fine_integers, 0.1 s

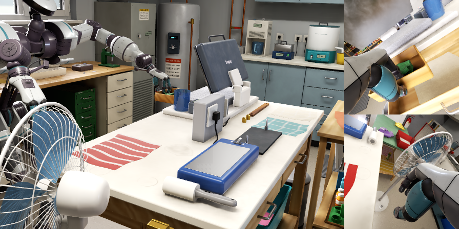R 681 -519 1029, -1 0 -100, 90 -45 -1, 45, tips 21 26 154, 30 90 154, 6 91 155. L 498 649 896, 24 1 -97, -97 3 -24, 0, tips 21 -42 153, 30 -60 154, 6 -63 154. Base. Camera 1574 -1301 1417, -44 85 -28, 88 47 4
68112,-51882,102913,-26696,-16527,125,4452,2137,2551,15355,2992,9010,15421,586,9078,15487,49828,64899,89626,-20639,21151,-2412,0,2070,-4160,15344,3043,-6029,15421,585,-6260,15425,0,0,0

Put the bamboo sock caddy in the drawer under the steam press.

68101,-51917,102967,-26697,-16527,110,4472,2130,2595,15273,2989,9026,15424,587,9093,15493,50256,64840,85529,-20609,21109,-2436,0,2500,-7214,14177,2837,-4168,14513,673,-5382,14929,6,-7,-2
